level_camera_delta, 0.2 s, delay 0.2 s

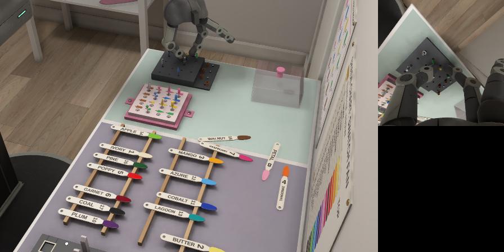R 12 690 1053, 7 100 4, 88 -8 48, 11, tips 0 -18 176, 30 123 159, 0 16 178, -30 125 157. Base. Camera 739, 2 68 73, 100 -3 0

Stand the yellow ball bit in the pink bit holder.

R500500500500500500492t500502500i500503497m500496500r500500500 B500500500
